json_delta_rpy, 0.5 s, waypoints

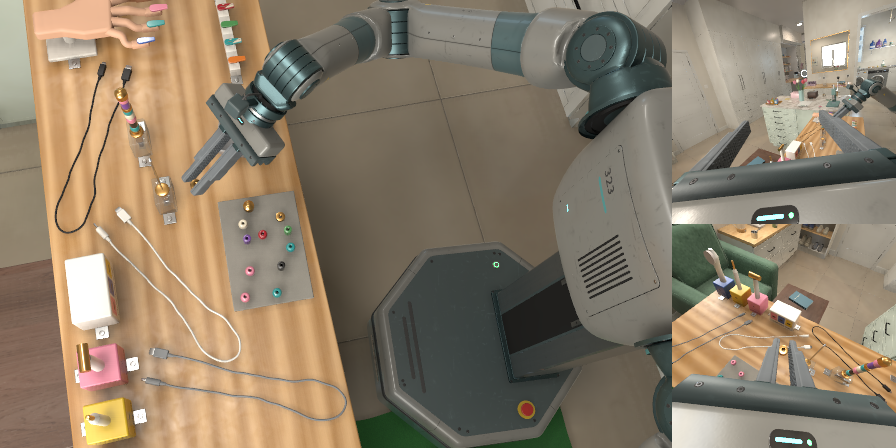R 681 -216 1047, 64 34 -69, 47 -88 0, 17. L 633 274 1283, 60 -80 -7, -80 -60 0, 128. Base. Camera 602 218 2115, -12 -30 -95, -99 13 9

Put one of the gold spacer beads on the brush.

{"right": {"position": {"x": 75.3, "y": -62.6, "z": 13.8}, "rotation": {"roll": -0.2, "pitch": -0.5, "yaw": -6.6}, "grip": 0.00}, "left": {"position": {"x": 0.0, "y": 0.1, "z": -0.1}, "rotation": {"roll": 0.0, "pitch": -0.1, "yaw": 0.0}}, "base": {"forward": 0.1, "left": 0.0, "turn_left": 0.0}}
